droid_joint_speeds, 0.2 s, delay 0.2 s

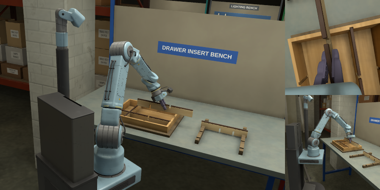R joints -42 27 -27 109 -46 56 -88, 535 70 982, 22 -52 -82, -92 -38 0, 7. Torso joints 477. Base. Camera -686 -907 1631, 68 65 -35, 71 -70 6

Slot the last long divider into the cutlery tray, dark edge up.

[-0.24, 0.07, 0.11, -0.16, 0.00, 0.31, 0.11, 0.99, 0.000, 0.000, 0.000, 0.00]
